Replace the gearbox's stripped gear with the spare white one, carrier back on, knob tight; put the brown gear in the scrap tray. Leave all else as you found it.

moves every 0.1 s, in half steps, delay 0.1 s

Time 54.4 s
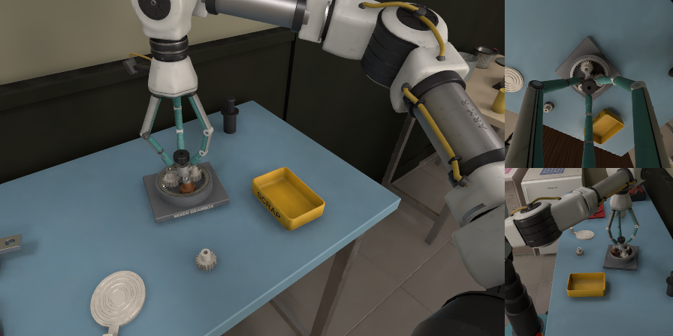C539 R466603385500600500592500538038t500474699i522512699m478512700e555540376

R500496496500648500500
R500498496500648500500e502482494
R500498498500648500500
R498496496500648500500
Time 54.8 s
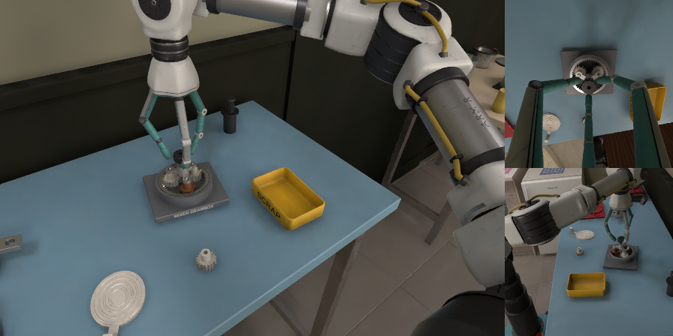C539 R466603385500600500591500458038t500474699i522512699m478512700e555538375

R500498496500648498500
R500498496500648498500
R500498498500648500500e497480492
R500498496500648500500
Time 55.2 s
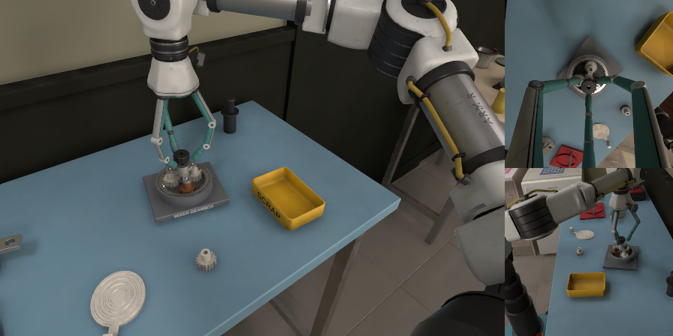C539 R466603385500600500530500405038t500474699i522512699m478512700e555535373

R500496496500648500500
R500498496500648500500
R500498498500648500500
R498498498500648500500e497476488
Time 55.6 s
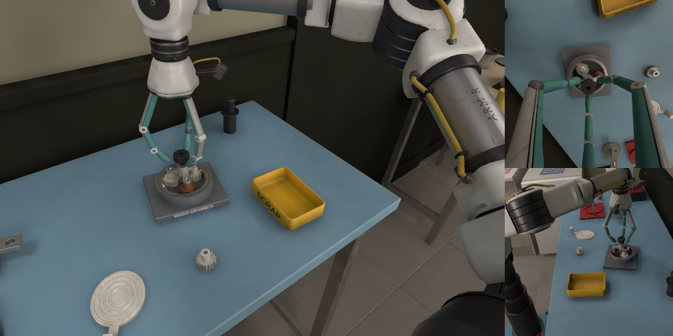C539 R467603385500600500450500414038t500474699i522512699m478512700e555531372

R500498496500648500500
R500496496500646500500
R500498496500628500500
R500498498500604500500t500502500i498499500m503498499
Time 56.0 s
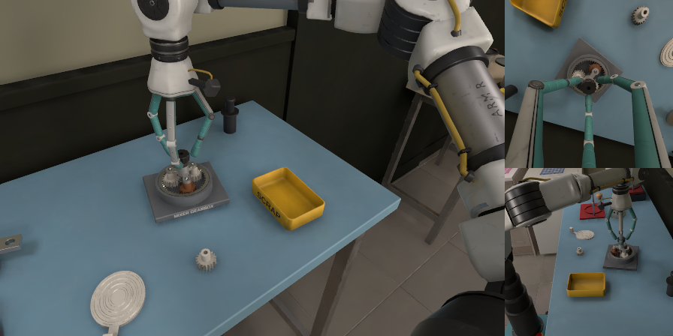C539 R467603385500600500405500468038t500474699i522512699m478512700e555526369

R498498498500568500500t500505500i496498500m505497499
R498498498500534500500m505498500
R500496498500490500500t500504500i496498500m503499500
R500496496500452500500t500502499i497498499m503498499
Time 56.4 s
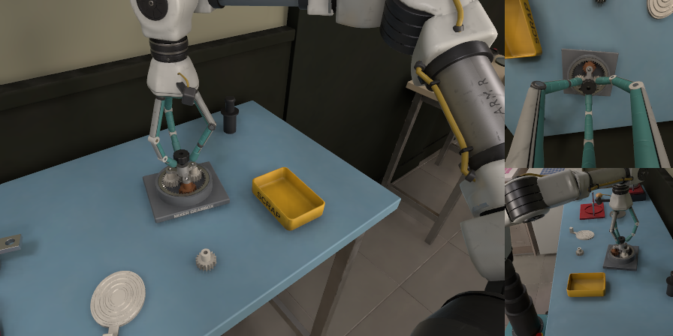C539 R466603385500600500400500503029t500479700i518510699m482510700e554525369

R500498496500410500500t500506498i492496497m508495497
R500498496500380500500t500506498m509495497
R500498496500362500500t500507498i492494497m511495496e501522512
R500496496500356500500t500508498i491493497m513495496
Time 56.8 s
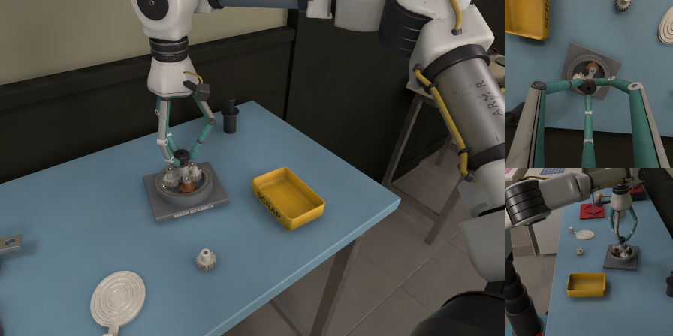C539 R467603385500600500415500448026t500480699i516510698m482509699e555529371

R500496496502354500500
R500496496502352500500m513495496
R500496496502352500500
R500496496500352500500
